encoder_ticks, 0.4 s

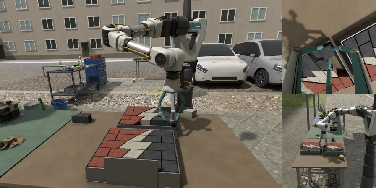R joints 64 70 -84 103 -103 74 -63, 431 -343 75, 0 0 -100, 12 -99 0, 40, tips 0 -30 199, 16 9 199, -26 16 199. Torso joints 473. Base. Camera 1026 -657 404, -92 26 -28, 28 96 -2
2779,2850,1089,3216,874,2887,1327,40,0,-30,199,16,9,199,-26,16,199,473,0,0,2048

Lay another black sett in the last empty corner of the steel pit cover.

2772,2843,1086,3213,866,2879,1333,25,0,-15,196,0,-1,193,-8,3,193,473,0,0,2048
